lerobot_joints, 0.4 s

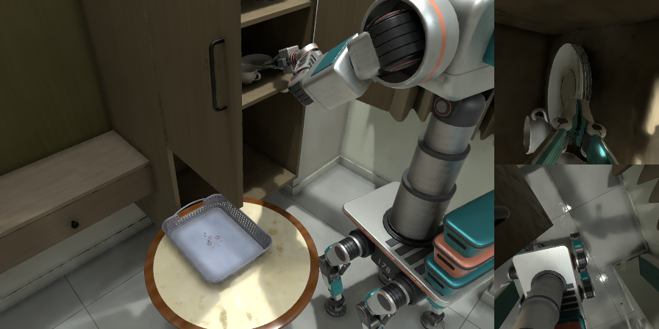R joints 106 51 -88 139 -109 112 -128, 330 -218 1110, 0 0 -100, 0 -100 0, 144. L joints 48 5 -58 57 -2 -62 2, 828 123 886, 89 14 -44, -43 -7 -90, 0. Torso joints 365. Camera -497 954 1588, 68 -37 -63, -48 -88 0
{"right_j1.pos": 105.9, "right_j2.pos": 51.2, "right_j3.pos": -87.5, "right_j4.pos": 139.4, "right_j5.pos": -108.9, "right_j6.pos": 112.4, "right_j7.pos": -128.1, "right_grip.pos": 100, "left_j1.pos": 48.2, "left_j2.pos": 4.9, "left_j3.pos": -58.2, "left_j4.pos": 57.1, "left_j5.pos": -1.8, "left_j6.pos": -62.3, "left_j7.pos": 1.7, "left_grip.pos": 0, "t1.pos": 364.7}

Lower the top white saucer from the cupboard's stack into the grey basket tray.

{"right_j1.pos": 105.9, "right_j2.pos": 51.2, "right_j3.pos": -87.5, "right_j4.pos": 139.4, "right_j5.pos": -108.9, "right_j6.pos": 112.4, "right_j7.pos": -128.0, "right_grip.pos": 100, "left_j1.pos": 47.4, "left_j2.pos": 5.3, "left_j3.pos": -58.0, "left_j4.pos": 58.7, "left_j5.pos": -1.9, "left_j6.pos": -63.4, "left_j7.pos": 1.8, "left_grip.pos": 0, "t1.pos": 364.7}
